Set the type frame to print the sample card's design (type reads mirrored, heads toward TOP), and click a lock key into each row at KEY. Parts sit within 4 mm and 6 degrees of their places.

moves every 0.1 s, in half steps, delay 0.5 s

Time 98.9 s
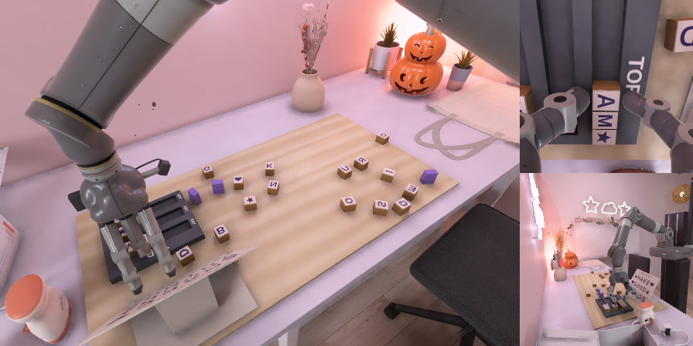C542 R432610331501600497551496414032t500471676i530608670m500527679r470607670e512486312

R606498534498556499500r500502498
R607500535498558499500i500503497
R606500534498560499500
R607498532500562500500i500503497r500504496
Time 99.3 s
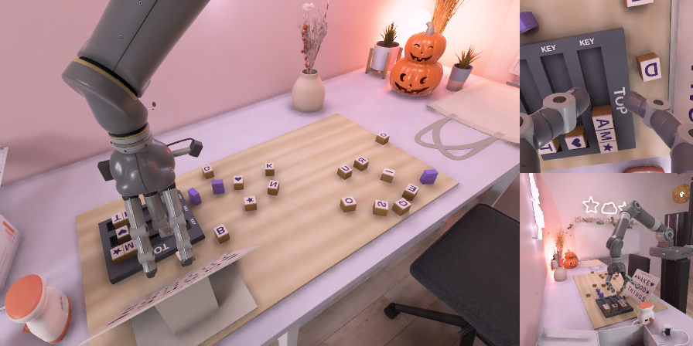C542 R449601337500600497529497404032t500471675i530619662m500527679r470620661e524473313

R607498532501564498500i500504496r500505496
R606498534498564499500
R604498536498566499500r500503497
R606500534500566500500
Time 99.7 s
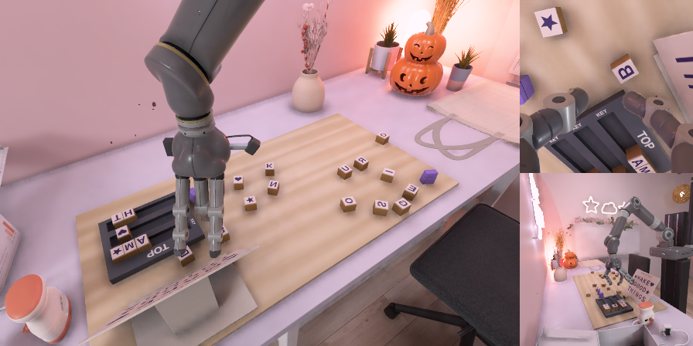C542 R473600345499600497487497401033t500470675i530622659m500527679r470622659e537464313

R604498533500566500500
R604498533500564500500i500503497
R606498534501564498500
R607500532500562497500i500504496
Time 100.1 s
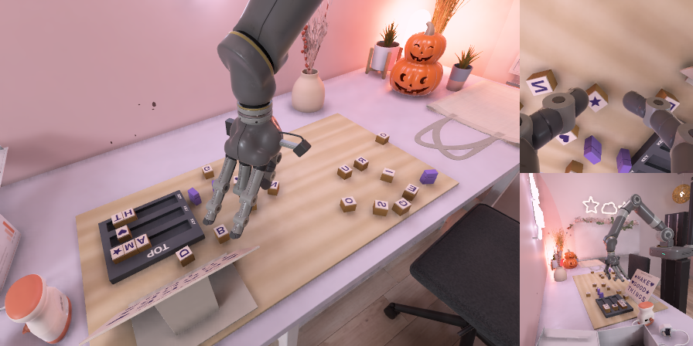C542 R496600352497600498442497419033t500470675i530622659m500527679r470624657e548458311

R606498534500560500500
R606498534500558500500i500503497
R607500532500556500500
R606500534500554500500
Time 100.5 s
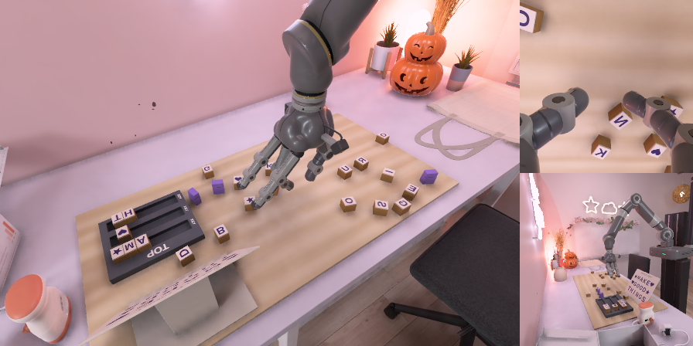C542 R519600360496600499409496458033t500470675i530622660m500527679r470625656e557454309

R604502533500550500500i500503497
R601508533500542500500
R593516531501536498500
R567528521501524498500i500503497
